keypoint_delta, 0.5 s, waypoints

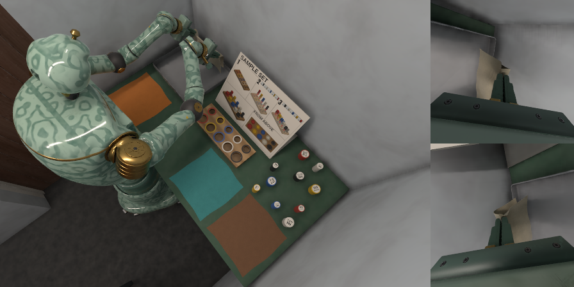R -2 1002 824, 55 73 41, -58 69 -44, 2. L -124 1005 969, 53 73 43, 58 -68 44, 2. Base. Camera 1164, -1 94 34, 100 1 0

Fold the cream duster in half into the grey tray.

R514504510499501499504495503 L515505511498500499504494503 B500500500
